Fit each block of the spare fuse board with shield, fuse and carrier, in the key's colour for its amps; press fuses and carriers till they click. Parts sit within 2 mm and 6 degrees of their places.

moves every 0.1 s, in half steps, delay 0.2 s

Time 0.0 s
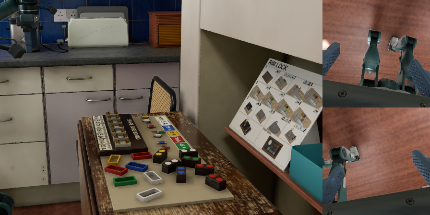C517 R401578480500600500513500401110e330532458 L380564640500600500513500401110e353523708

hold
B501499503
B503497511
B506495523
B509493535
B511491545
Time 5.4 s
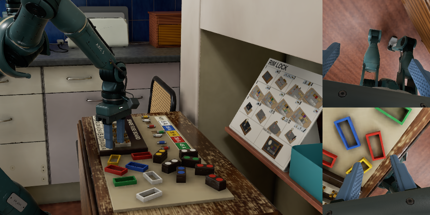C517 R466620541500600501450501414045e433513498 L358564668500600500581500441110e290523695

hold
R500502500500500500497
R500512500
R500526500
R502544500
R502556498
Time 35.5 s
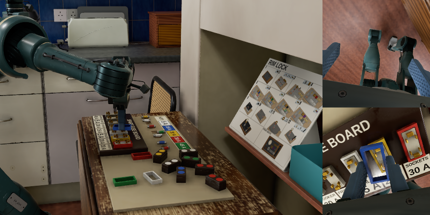C517 R464626604500600500505500400032e469574531 L358564668500600500581500441110e290523695

R477512574502480500500
R484510549500486500500
R491508527500492500500
hold
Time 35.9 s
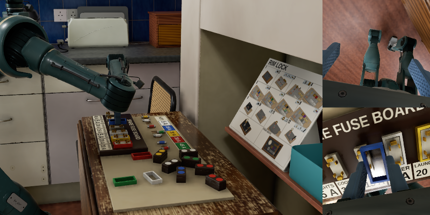C517 R459628621500600501521501402032e469584548 L358564668500600500581500441110e290523695

hold
hold
hold
R502506500
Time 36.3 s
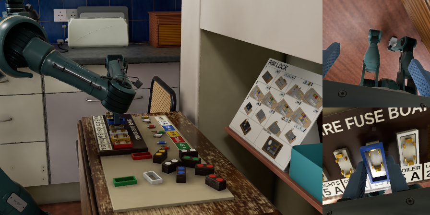C517 R458628623500600500523500403032e468585549 L358564668500600500581500441110e290523695

R502512502
R500516500
R500516500
R500516500
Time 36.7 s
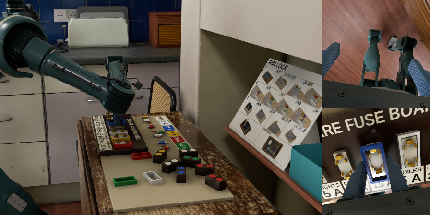C517 R458630623500600501523501403032e468585549 L358564668500600500581500441110e290523695

R500514500
R500508500
hold
R500500500
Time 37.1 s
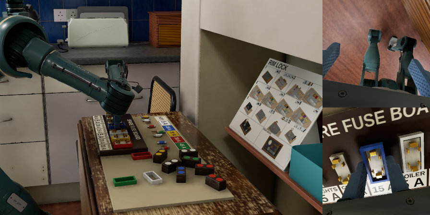C517 R458633623500600501523501403032e468586549 L358564668500600500581500441110e290523695

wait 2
R500506500
R500510500
R500510500
R500506500500502500510
R500504500
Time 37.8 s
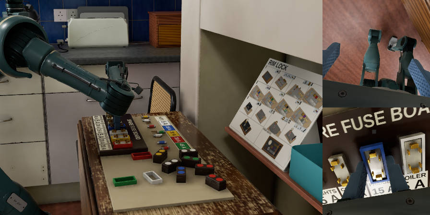C517 R458634623500600500523501403032e467587549 L358564668500600500581500441110e290523695

hold
hold
hold
hold
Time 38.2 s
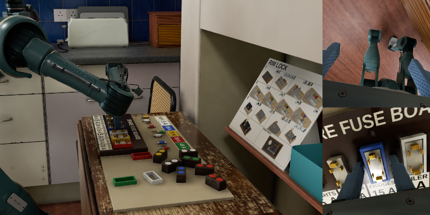C517 R458635623500600500522500402042e467587549 L358564668500600500581500441110e290523695

R500488500
R500476498
R503466494
R508464485500498500503
R519476462
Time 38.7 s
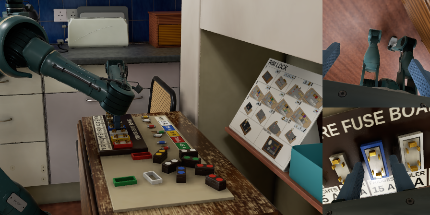C517 R459631623500600500522500402042e468586548 L358564668500600500581500441110e290523695

R529490437500498500500
R538498418500496500500
R543500408
R545500405500496500500
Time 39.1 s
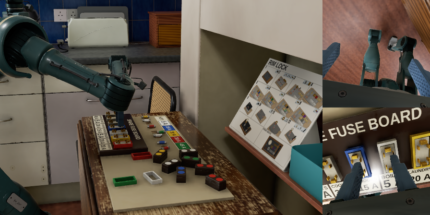C517 R464628611500600501524501403045e469578535 L358564668500600500581500441110e290523695

R546500403
R546500403500496500500
R546500403
R545506405500498500500
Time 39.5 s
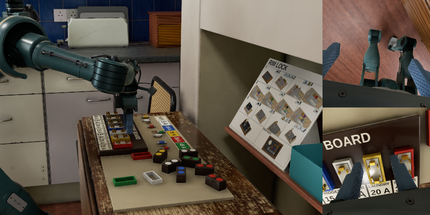C517 R474628590500600501527501404045e465557516 L358564668500600500581500441110e290523695

R545512411500496500500
R537520428
R526526447
R513522471
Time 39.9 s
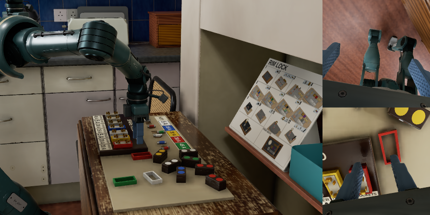C517 R483630572500600501529501404045e460537510 L358564668500600500581500441110e290523695

R505514491498500500500
R500508500
hold
hold
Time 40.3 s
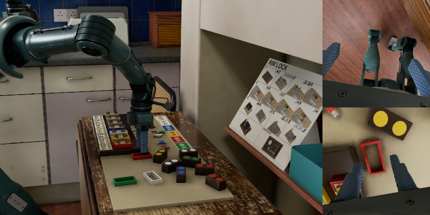C517 R485634568500600500529500404045e460537510 L358564668500600500581500441110e290523695

hold
R498512500
R498522500
R498526500
R500524500
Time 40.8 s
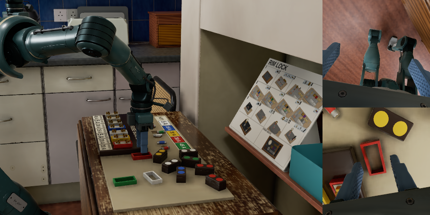C517 R484636568500600500529500404045e460539510 L358564668500600500581500441110e290523695

R500518500
R500510500
R500504500
R500502500
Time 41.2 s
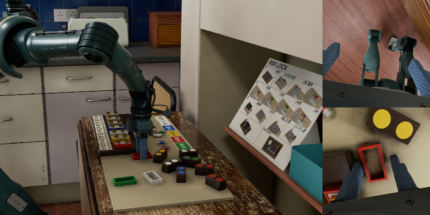C517 R484640568500600500529500404045e461541511 L358564668500600500581500441110e290523695

hold
R500500500500500500485
hold
hold
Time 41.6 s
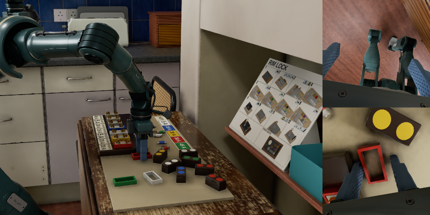C517 R484641568500600500529500404041e461541511 L358564668500600500581500441110e290523695

hold
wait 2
R500488500
R500474500
R499454506
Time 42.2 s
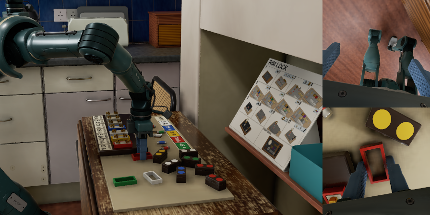C517 R484640568500600500529500404032e461541511 L358564668500600500581500441110e290523695

R494442513
R484444534
R473458557500502502500
R467478579
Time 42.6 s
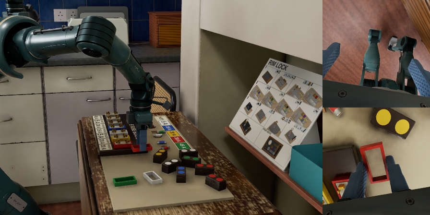C517 R483630570500600500529500404032e459536510 L358564668500600500581500441110e290523695

R463494590500502500500
R461500596500504500500
R461502596e527620566
R459502596500502500500e521606579
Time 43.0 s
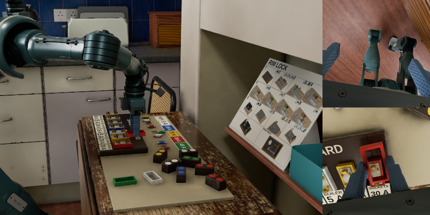C517 R476626587500600500527500404032e465557516 L358564668500600500581500441110e290523695

R459500596500502498500
R459502596
R461502596502502500500
R459502596502504500500
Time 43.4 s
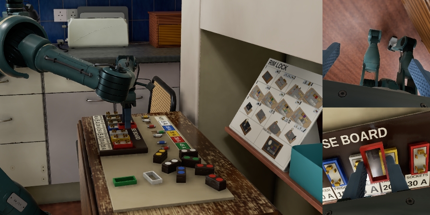C517 R467626608500600500525500403032e469578535 L358564668500600500581500441110e290523695

R459504592
R464508586500502500500
R469510573e493514578
R478510548e500496548
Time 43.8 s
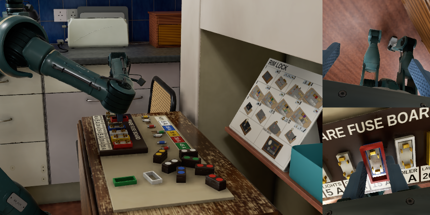C517 R459626628500600501523501403032e467588557 L358564668500600500581500441110e290523695

R489508525e503492523
R497504510502502500500e501496506
hold
R500500500
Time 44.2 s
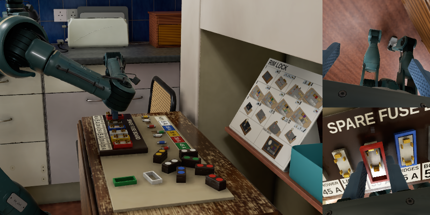C517 R455628637500600500523500403032e467587564 L358564668500600500581500441110e290523695

hold
hold
R500506500
R500512500
R500516500
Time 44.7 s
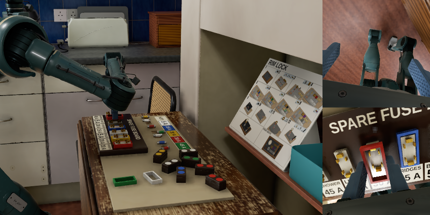C517 R455629637500600501522501402032e467587563 L358564668500600500581500441110e290523695

R500516500
R500516500
R500512500
R500508500
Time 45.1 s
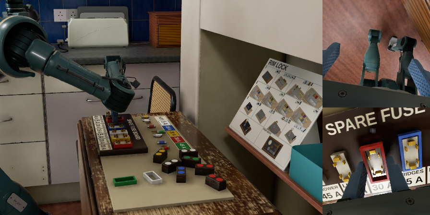C517 R455632637500600501522501402032e467588563 L358564668500600500581500441110e290523695

hold
hold
hold
R500504500
R500510500
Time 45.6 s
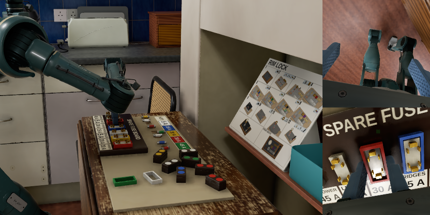C517 R455633637500600501522501402032e467589563 L358564668500600500581500441110e290523695

R500510500
R500508500498500500510
hold
hold
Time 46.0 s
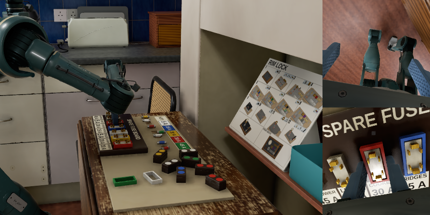C517 R455635637500600501522501402035e466589563 L358564668500600500581500441110e290523695

hold
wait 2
R498488500
R500474498
R503466492500502500500
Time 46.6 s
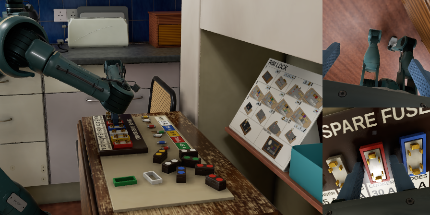C517 R455635637500600500522500402042e466589563 L358564668500600500581500441110e290523695

R506466483500506500503
R515478457500514500500
R524492432500524500500
R532500411500532500500
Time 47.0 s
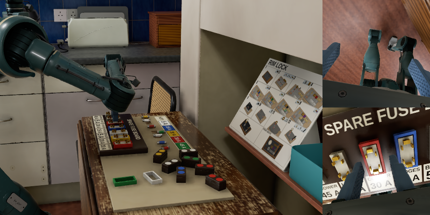C517 R456628634500600501519501402045e468586559 L358564668500600500581500441110e290523695

R536500401500534500500
R538500398500536500500
R536500397500536500500
R536500397500536502500
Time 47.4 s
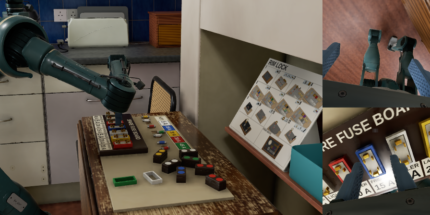C517 R463628615500600501496501400045e469579537 L358564668500600499581500441110e290523695

R536500397500536502500
R538498398500536500500
R538498398498536500500
R538498398498536500500
